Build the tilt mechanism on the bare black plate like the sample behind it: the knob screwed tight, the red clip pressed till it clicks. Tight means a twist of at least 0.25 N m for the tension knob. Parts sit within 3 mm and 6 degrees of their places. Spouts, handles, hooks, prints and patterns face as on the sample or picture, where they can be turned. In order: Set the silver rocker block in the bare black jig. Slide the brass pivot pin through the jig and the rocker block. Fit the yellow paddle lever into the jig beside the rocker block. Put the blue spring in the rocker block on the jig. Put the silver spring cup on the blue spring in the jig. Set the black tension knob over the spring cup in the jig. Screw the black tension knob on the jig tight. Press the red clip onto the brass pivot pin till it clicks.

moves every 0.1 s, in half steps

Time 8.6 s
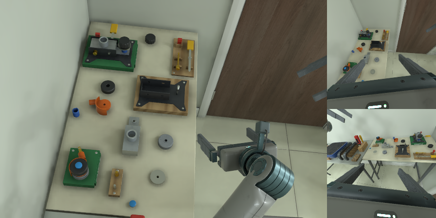C557 R644747443419554475491530595128e756772472 L560716372485568572598500520128e530721269

R502498499 L502498499
B503498504
B511495515
B522490530
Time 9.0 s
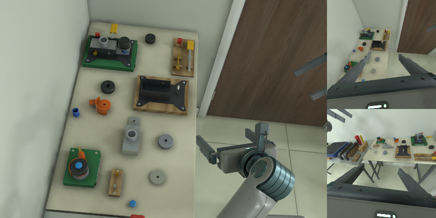C557 R639747444420554473488530595128e752772475 L558716371482568572597501523128e530721268

B533485544
B542482556
B548480564
B552478569
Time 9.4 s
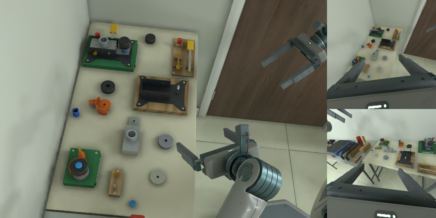C557 R610748453426554459472531591128e720772501 L543716367470568567592500540128e534721261

B553478571
B551479570
B547480565
B541482556
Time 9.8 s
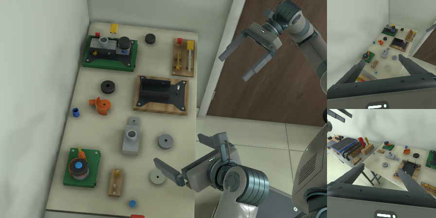C557 R576748456437554445454531583128e672772525 L527716358457568560582500558128e541721252

B533486544
B522490531
B511495516
hold
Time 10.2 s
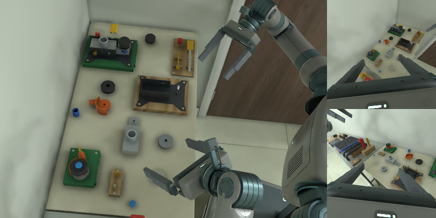C557 R562748455441554440447531579128e648771534 L522716354453568556577500564128e545720248

hold
hold
hold
hold
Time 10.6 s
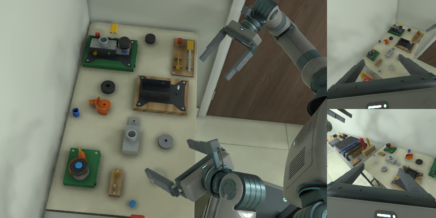C557 R563747455441554440447531579128e648772533 L522716353453568556577500564128e545721248

hold
hold
hold
hold
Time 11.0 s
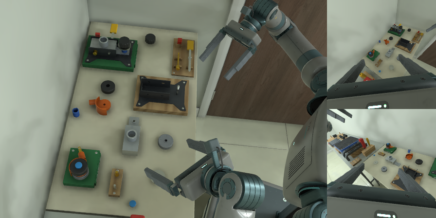C557 R563747455441554440447531579128e648772533 L522716353453568556577500564128e544721248

hold
E497500
E479502
E449506
E421509
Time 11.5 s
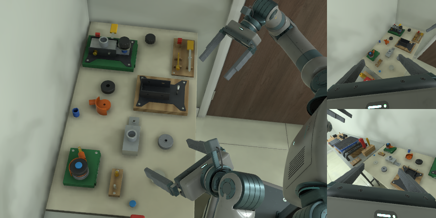C557 R563747455441554440447531579128e648772533 L522716353453568556577500564128e544721248

E407510
E415509
E442506
hold
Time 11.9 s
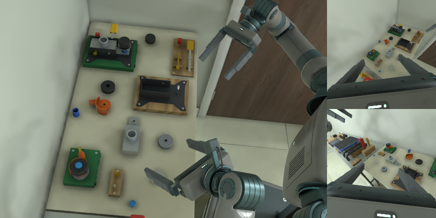C557 R563747455441554440447531579128e648772533 L522716353453568556577500564128e544721248

hold
hold
hold
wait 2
R492500494504496499460
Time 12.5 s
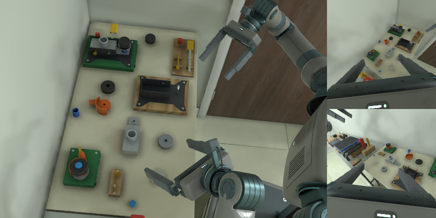C557 R563747455441554440447531579128e648772533 L522716353453568556577500564128e544721248

R479502484513488497460
R456508472522478495460
R437514459532470492478
R418524449538464489500
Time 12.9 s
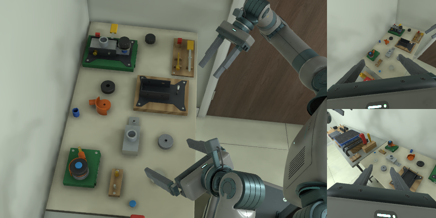C557 R557749451448561440440525576066e634769532 L522716354453568556577501564128e544721248

R407532442545460488500
R399544438545460488500
R399554438545460488500
R400564440541464489500e368456426
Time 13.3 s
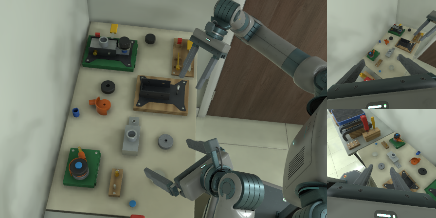C557 R541755442466578447425512565066e605763521 L522716353453568556577500564128e544720248

R402570441538466492500e387460427
R403578446533470493500e404470429
R405586449529474494500e417472431
R406590450526476494500e424478431
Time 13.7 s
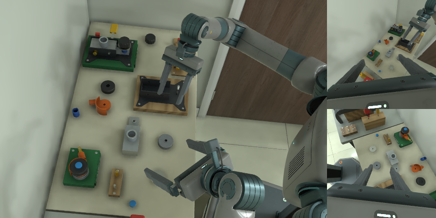C557 R525768432480589459414505552066e587757509 L522716353453568556577500564128e544720248

R408592452525478495500
R409594453525478495500
R410594455523480496500
R413592455523480496500
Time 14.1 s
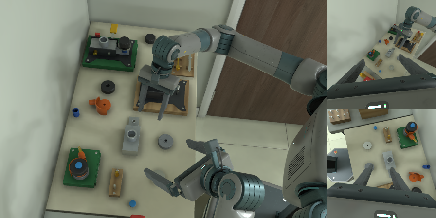C557 R509783424489595469409502540066e575755496 L522716353453568556577500564128e544720248

R420586457522482498500
R436568467517486499500
R455550477513490500500
R474530488
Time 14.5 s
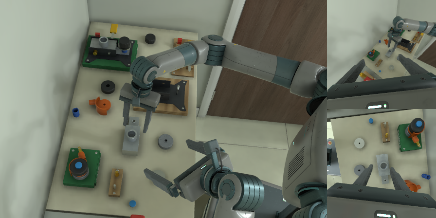C557 R498795418494598479405501532066e567754482 L522716353453568556577500564128e544720248

R486516493503496500500
hold
hold
hold
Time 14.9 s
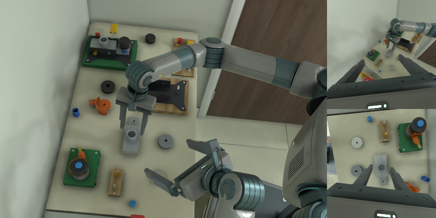C557 R496797417494598480405500530066e565754480 L522716353453568556577500564128e544720248

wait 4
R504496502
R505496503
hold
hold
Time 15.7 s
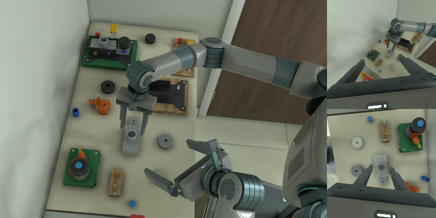C557 R496797418494598480405500530066e566754480 L522716353453568556577500564128e544720248

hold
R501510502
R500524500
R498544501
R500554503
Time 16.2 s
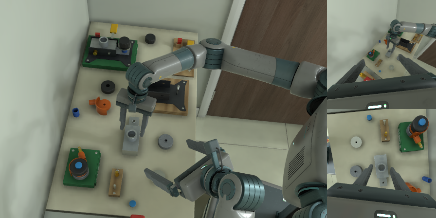C557 R496800417494598480405500530066e566756480 L522716353453568556577500564128e544720248

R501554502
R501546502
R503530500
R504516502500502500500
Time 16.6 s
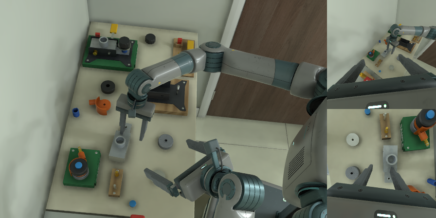C557 R496809418494598480405500530066e567761480 L522716353453568556577500564128e544720248

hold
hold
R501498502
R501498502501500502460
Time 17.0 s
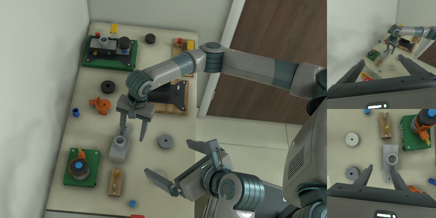C557 R496809418494598480405500531066e567761480 L522716353453568556577500564128e544720248

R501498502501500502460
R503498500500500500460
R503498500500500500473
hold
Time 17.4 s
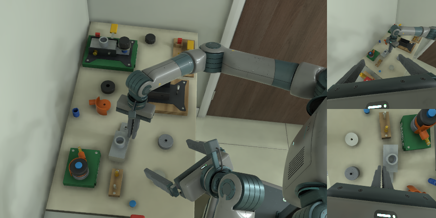C557 R496809418494598480405500531000e567761480 L522716353453568556577500564128e544720248

hold
hold
hold
R501486502500500500540
R500472500500500500540
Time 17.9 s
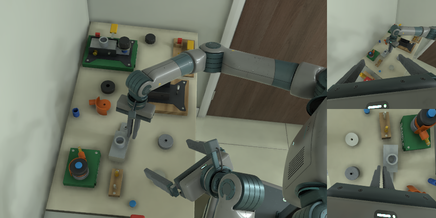C557 R496809418494598481405500531024e567761480 L522716353453568556577500564128e544720248

R491452492500500500540
R479440484498500501527
R463440471
R451454463500500500500
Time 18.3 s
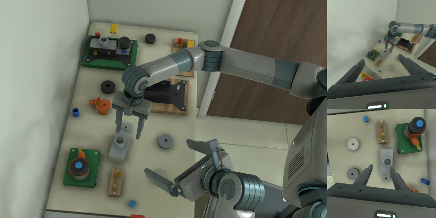C557 R491800415493598480405500531066e564755477 L522716353453568556577500564128e544720248

R453468466
R463482474
R478490487
R489494493
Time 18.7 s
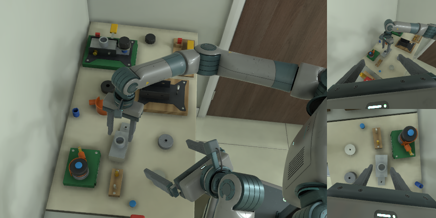C557 R485797410494598480405500531066e560750468 L522716353453568556577500564128e544720248

hold
hold
hold
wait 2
R503510500
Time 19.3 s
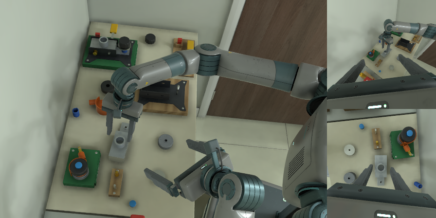C557 R485797410494598480405500531066e560750467 L522716353453568556577500564128e544720248

R503524500
R503544500
R503554500
R503554500
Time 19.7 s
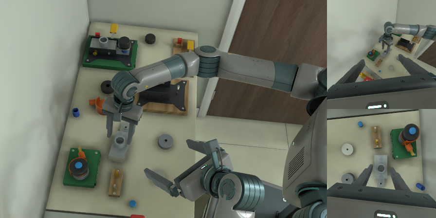C557 R485803410494598481405500531066e560753467 L522716353453568556577500564128e544720248

R504546502
R504530502
hold
hold
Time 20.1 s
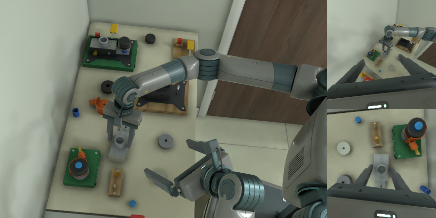C557 R485809410494598480405500531066e561757468 L522716353453568556577500564128e544720248

hold
R501498502500500500460
R501498502500500500460
R501496502500500500460
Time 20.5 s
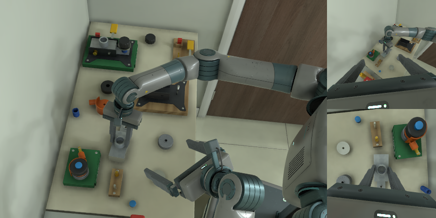C557 R485809410494598480405500531039e561757468 L522716353453568556577500564128e544720248

R503496500500500500461
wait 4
R503494500
hold
hold
R503480500
R503462500
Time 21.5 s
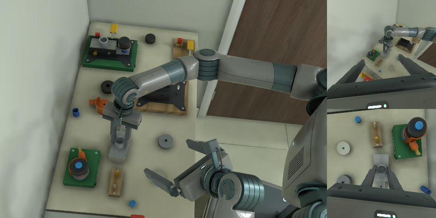C557 R485809410494598481405500531039e561756467 L522716353453568556577500564128e544720248

R503432503e495472497
R508406509498504501500
R518394531500520500500
R530394558502536499500
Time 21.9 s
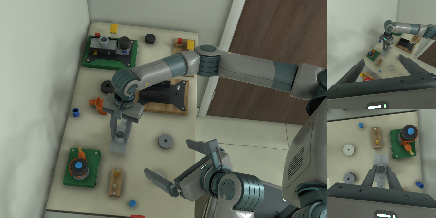C557 R485797411493598481406500534039e560751469 L522716353453568556577500564128e544720248

R545416588503554497500
R554436606503566497500
R559456615503572497500e548476601
R562466618503574497500e557480603
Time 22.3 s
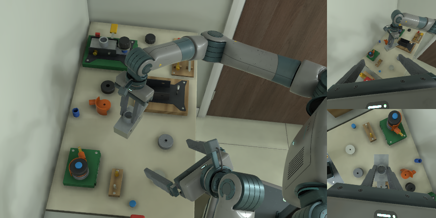C557 R493785426488598486422500563039e566747483 L522716353453568556577500564128e544720248

R562470621503576497500e563468604
R563476619502576499500e569468601
R563482619500576500500e572476596
R563488619498576501500e574490589
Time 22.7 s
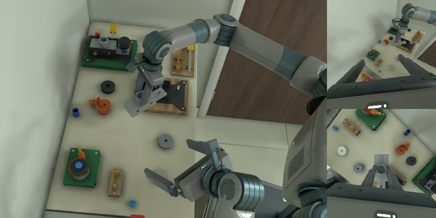C557 R502782445484598493455499590039e577742500 L522716353453568556577500564128e545720248

R563492619500576503500e576502582
R560494619500576503500e576502575
R557494612500570503500
R552496600498564504500
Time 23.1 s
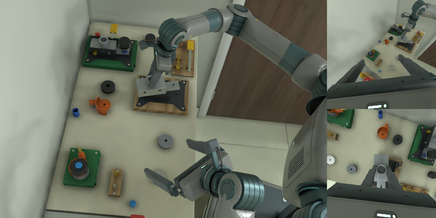C557 R512781465481598500497500600039e590742514 L522716353453568556577500564128e545720248

R540504573500546503500
R527512545500530503500
R514514523
R508512509
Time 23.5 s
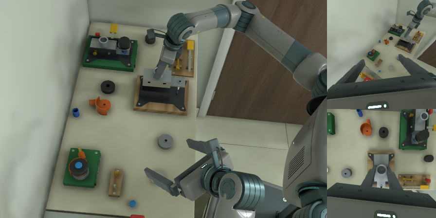C557 R517783474479598504518500598039e597743519 L522716353453568556577500564128e545720248

R504504502500502500500
hold
R503496500
hold
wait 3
